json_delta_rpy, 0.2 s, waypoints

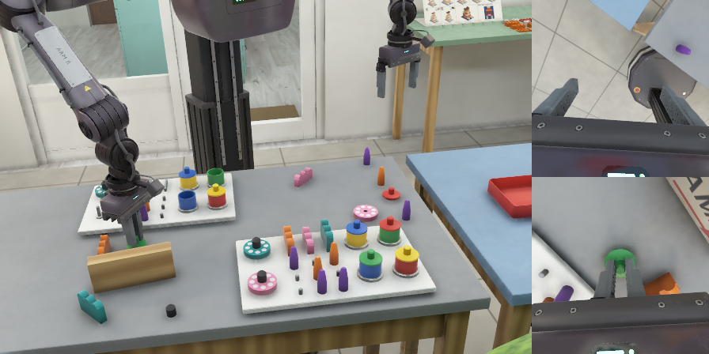R 291 -449 27, 0 0 -100, 52 -85 -1, 13. L 282 349 174, 0 0 -100, 0 -100 0, 110. Base. Camera 1279 -733 686, -74 47 -47, 56 83 -5

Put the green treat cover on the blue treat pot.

{"right": {"position": {"x": -1.5, "y": 5.7, "z": 35.3}, "rotation": {"roll": 0.0, "pitch": -0.1, "yaw": 0.0}, "grip": 0.00}, "left": {"position": {"x": 0.2, "y": -0.1, "z": 0.1}, "rotation": {"roll": 0.0, "pitch": -0.1, "yaw": 0.0}}, "base": {"forward": 0.2, "left": -0.1, "turn_left": 0.0}}
